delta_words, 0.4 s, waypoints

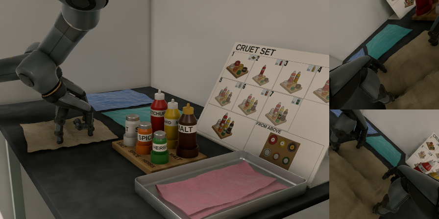R -240 367 990, -1 100 -1, 81 1 58, 52, tips 17 0 123, 28 93 125, 6 44 75, -13 40 67. L -293 370 1176, -5 100 -2, -88 -6 -47, 42, tips 17 -5 124, 27 -82 126, 6 -44 71, -13 -41 63. Base. Camera 390, 0 28 96, 100 -1 0

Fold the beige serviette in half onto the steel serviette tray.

R right 0 tipaway 0 open 1t500500500i500501500m500500500r500500499 L right 1 down 3 away 2 tipleft 1 close 4t500495500i500498499m500500501r500500501 B500500500
